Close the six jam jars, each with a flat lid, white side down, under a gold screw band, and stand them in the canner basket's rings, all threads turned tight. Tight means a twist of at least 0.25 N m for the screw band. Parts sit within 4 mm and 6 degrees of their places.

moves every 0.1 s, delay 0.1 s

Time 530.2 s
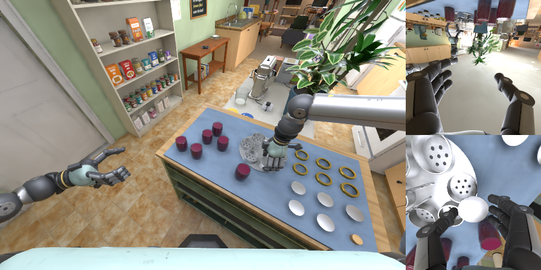C548 R580635334500600498496498400058t500461645i523535646m500537646r477536646e629533288 L432601315592500540460500592083t500551645i523450647m500450647r477450647e362559212

hold
hold
hold
hold
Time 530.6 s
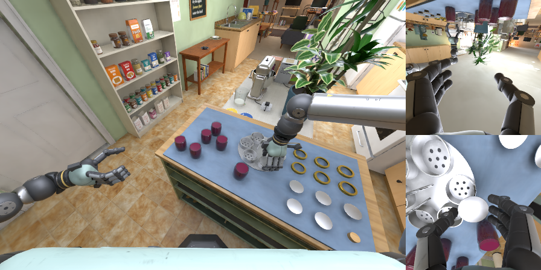C548 R580635335500600498496498400058t500461645i523535646m500537646r477536646e627533289 L431601316592500540460500592083t500551645i523450647m500450647r477450647e360560214

hold
R502499498
hold
R500499500
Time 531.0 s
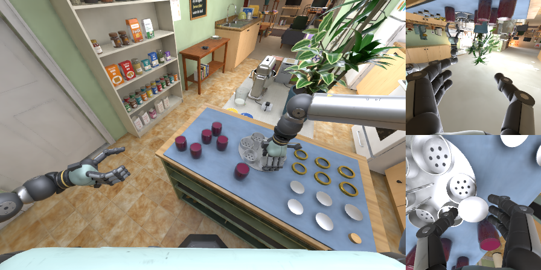C548 R580635335500600498496498400058t500461645i523535646m500537646r477536646e627533289 L431601316592500540460500592083t500551645i523450647m500450647r477450647e361559214

R496494502
R491489505500499500500
R478487512
R465487520500498500500
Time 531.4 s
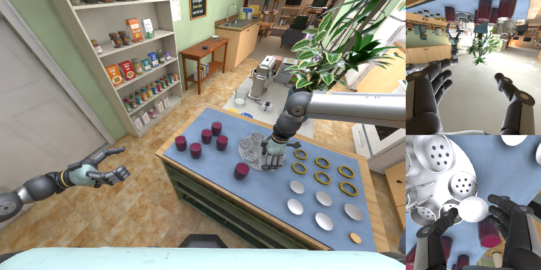C548 R577632336500600498497498400058t500461645i523535646m500537646r477536646e624531292 L431601316592500540460500592083t500551645i523450647m500450647r477450647e361559214

R457490525500498500500
R453492528500498500500
R452495528500498500500e454496530
R453497527501498500500e452497527
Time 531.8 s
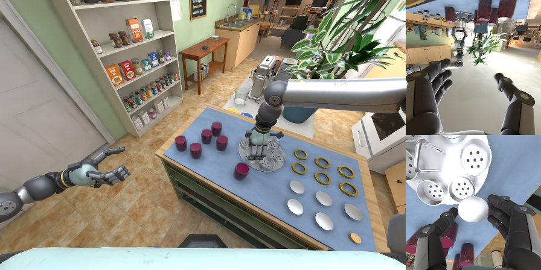C548 R558628348501600497500497400058t500461645i523535646m500537646r477536646e606529306 L431601316592500540460500592083t500551645i523450647m500450647r477450647e361560213

R453497527501498500500
R454498527501498501500
R453498528500497501500
R453499528
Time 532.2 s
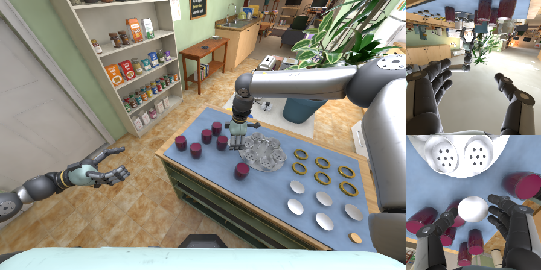C548 R538628360500600498503498400058t500461645i523535646m500537646r477536646e585530315 L431601316592500540460500592083t500551645i523450647m500450647r477450647e361559213

R452499528501498500500
R454499527501498500500
R455498527501498500500
R459499525501498500500
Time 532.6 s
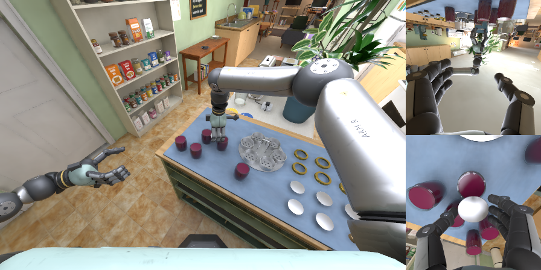C548 R517627373501600497506497400058t500461645i523535646m500537646r477536646e557534319 L432601316592500540460500592083t500551645i523450647m500450647r477450647e361559213

R468499520
R478498514501499501500
R488497508
R495498503
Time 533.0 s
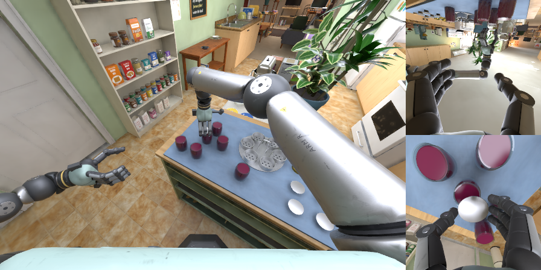C548 R504627381500600497509497400058t500461645i523535646m500537646r477536646e536541316 L432601316592500540460500592083t500551645i523450647m500450647r477450647e362559213

hold
R501499499501500500500
hold
hold
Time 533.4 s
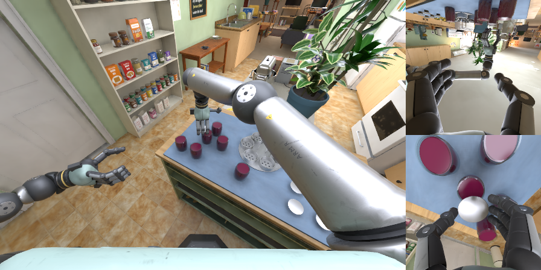C548 R503627382500600498509498400058t500461645i523535646m500537646r477536646e534542315 L432601316592500540460500592083t500551645i523450647m500450647r477450647e361559213

hold
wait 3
R502499497
R503499496
hold
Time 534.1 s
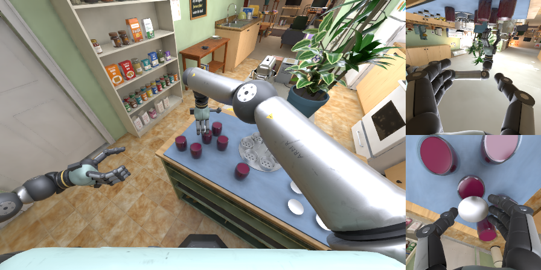C548 R503627382500600498509498400058t500461645i523535646m500537646r477536646e535541316 L432601316592500540460500592083t500551645i523450647m500450647r477450647e361559213

hold
hold
R507500499
R513502500
R519506500
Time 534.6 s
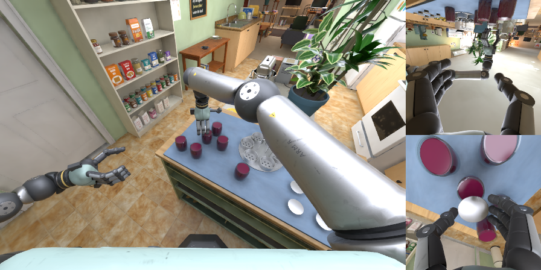C548 R505627382501600498509498400058t500461645i523535646m500537646r477536646e538541316 L432601316592500540460500592083t500551645i523450647m500450647r477450647e362559213

R520510500
R513511500
R505509499
R501505497
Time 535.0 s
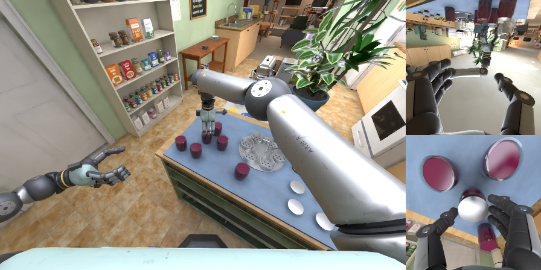C548 R510632383500600498509498400058t500461645i523535646m500537646r477536646e542542318 L432601316592500540460500592083t500551645i523450647m500450647r477450647e361559213

R501502497
Rt500501500m500499500
R502500498t500499500m500501500
Ri500501500r500501500
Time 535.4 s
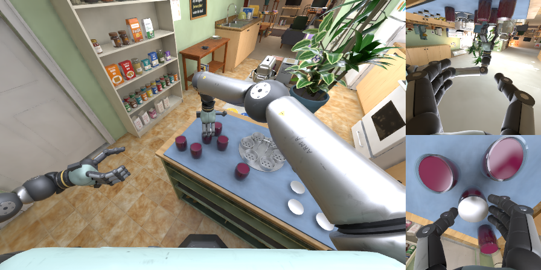C548 R511633383500600498509498400058t500461645i523535646m500537647r477536646e542543318 L432601316592500540460500592083t500551645i523450647m500450647r477450647e361559213

Rt500498500i500502500m500501500r500502500
Rt500498500m500502500
Rt500496500i500504500m500504500r500504500
Rt500493500i500508500m500507500r500508500
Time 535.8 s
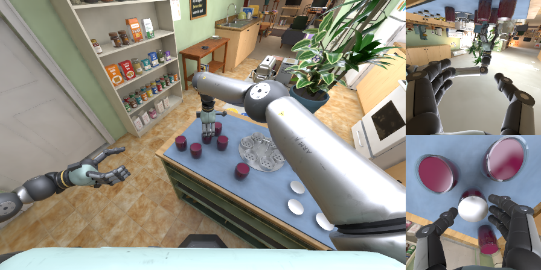C548 R511633383500600498509498400061t500460645i523537646m500539647r477537646e542543318 L432601316592500540460500592083t500551645i523450647m500450647r477450647e361559213

Rt500491500i500511500m500509500r500510500
hold
Rm500504500r500505500
hold
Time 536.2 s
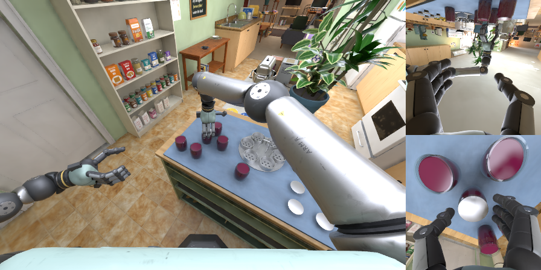C548 R511633383500600498509498400078t500452645i523547646m500547647r477547647e542543318 L432601316592500540460500592083t500551645i523450647m500450647r477450647e361559213

R501497498
R501490498
R506483497500499500500
R515477494
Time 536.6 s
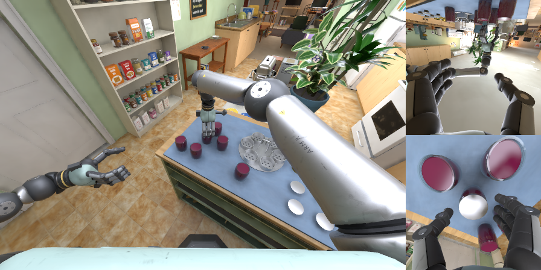C548 R511629383501600498509498400079t500451645i523548646m500548647r477548647e544540318 L432601316592500540460500592083t500551645i523450647m500450647r477450647e361559213

R527475490500499500500
R541480486500498501500
R551487484500498501500e559478499
R555492483500498500500
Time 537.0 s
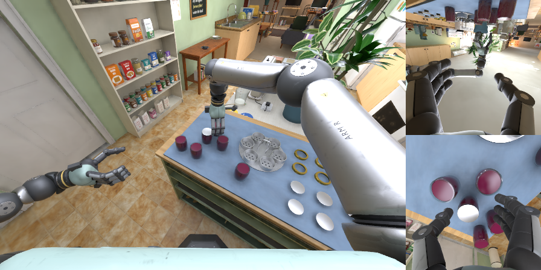C548 R527621378500600499512499401079t500451645i523548646m500548647r477548647e566530318 L432601316592500540460500592083t500551645i523450647m500450647r477450647e361559213

R554495482499497500500
R554498482499497500500
R554500483500498500500
R554501483500498500500
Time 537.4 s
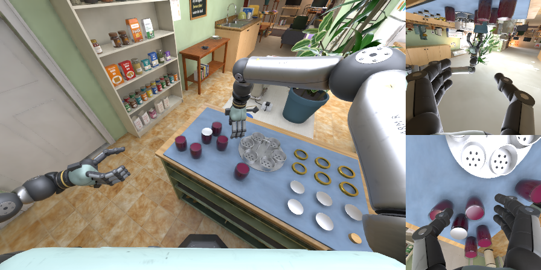C548 R549620371500600499515499401079t500451645i523548646m500548647r477548647e589526313 L431601316592500540460500592083t500551645i523450647m500450647r477450647e361559213

R555502482500498500500
R554503483500498500500
R555503483499498500500e535498480
R555503483499497500500e533498479
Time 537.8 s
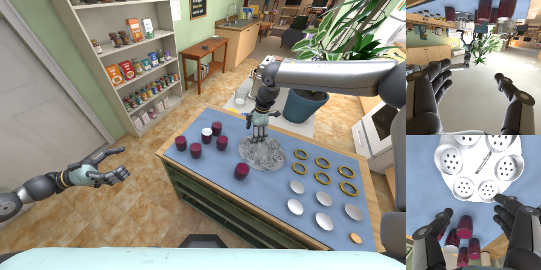C548 R572622364500600499518499402079t500451645i523548646m500548647r477548647e607525304 L431601316592500540460500592083t500551645i523450647m500450647r477450647e361559213

R554502483e532501478
R554503482500498500500e531502476
R554503483500498500500e528502476
R554503483500498500500
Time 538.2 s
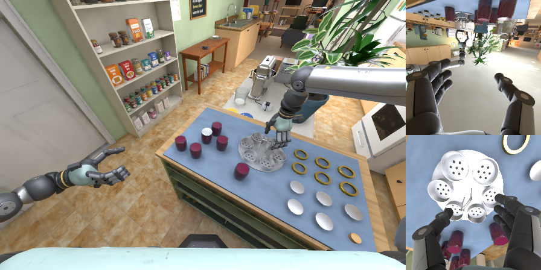C548 R595623357500600499522499402079t500451645i523548646m500548647r477548647e621525293 L431601316592500540460500592083t500551645i523450647m500450647r477450647e361559213

R553503484500498499500
R553503483500497499500
R553502483
R554503483500498500500e520513477
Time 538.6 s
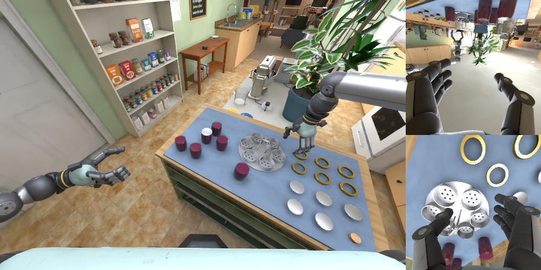C548 R618625350500600499525499403079t500451645i523548646m500548647r477548647e631528282 L431601316592500540460500592083t500551645i523450647m500450647r477450647e361559214

R553503483500498500500e517512479
R554504482500498500500e513508482
R554503483500498500500
R553504484500498500500
